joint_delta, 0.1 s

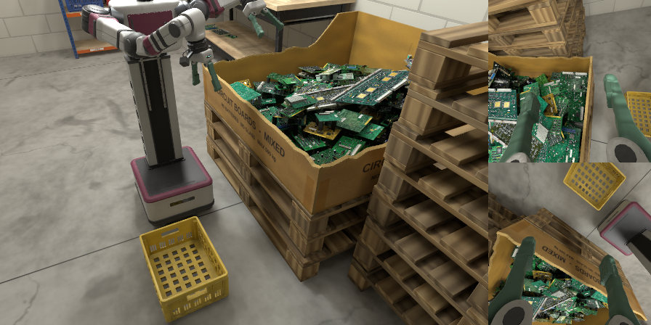R joints 83 -4 43 -158 113 -78, 532 71 953, 5 14 -99, -93 -34 -10, 100. L joints 29 106 122 -106 79 58, 426 381 1074, 72 29 -62, 34 -94 -5, 100. Torso joints 644. Camera 1573 -298 1418, -72 36 -59, 44 90 0

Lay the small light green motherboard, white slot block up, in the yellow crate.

R488504525514496673500 L468444467450510510495
